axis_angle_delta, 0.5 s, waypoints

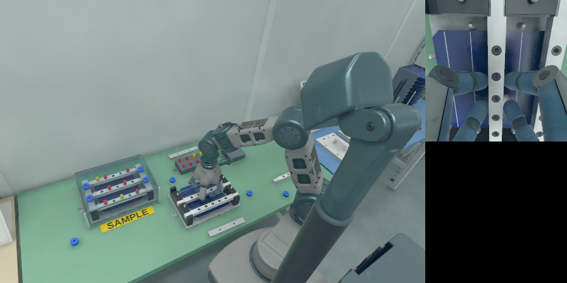R 420 39 63, 0 0 -100, -70 72 0, 35, tips 0 -27 157, 27 0 158, 0 27 157, -27 0 157. Base. Camera -150 453 921, 62 -45 -64, -52 -85 10

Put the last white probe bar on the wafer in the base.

position: 0.0 -0.1 4.4; gripper: 4.5; thumb: 0.0 -0.5 0.0; index: 0.4 0.0 0.0; middle: 0.0 0.5 0.0; ring: -0.5 0.0 0.0
base: 0.0 0.0 0.0
